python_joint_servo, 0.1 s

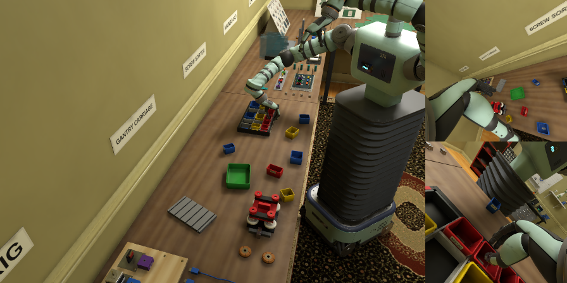R joints 46 51 -46 73 140 -116 -74, 434 -273 41, -2 3 -100, -71 70 4, 16, tips 12 25 105, 20 53 105, 5 54 105. L joints 140 43 -91 88 131 -98 103, 469 -10 514, 0 1 -100, -100 0 0, 81, tips 13 10 103, 18 -89 104, 3 -90 105. Torso joints 267. Base. Camera 1332 927 985, -33 -73 -59, -89 45 -4
right.servo_j([0.811, 0.883, -0.807, 1.273, 2.449, -2.030, -1.288])
right.gripper.move(0.016)
right.move_thumb(0.012, 0.025, 0.105)
right.move_index(0.020, 0.053, 0.105)
right.move_middle(0.005, 0.054, 0.105)
left.servo_j([2.449, 0.756, -1.584, 1.543, 2.288, -1.703, 1.806])
left.gripper.move(0.081)
left.move_thumb(0.013, 0.010, 0.103)
left.move_index(0.018, -0.089, 0.104)
left.move_middle(0.003, -0.090, 0.105)
torso.move(0.267)
base.move(0.000, 0.000, 0.000)

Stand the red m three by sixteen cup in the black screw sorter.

right.servo_j([0.825, 0.912, -0.809, 1.316, 2.482, -2.037, -1.248])
left.servo_j([2.449, 0.757, -1.584, 1.544, 2.289, -1.703, 1.807])
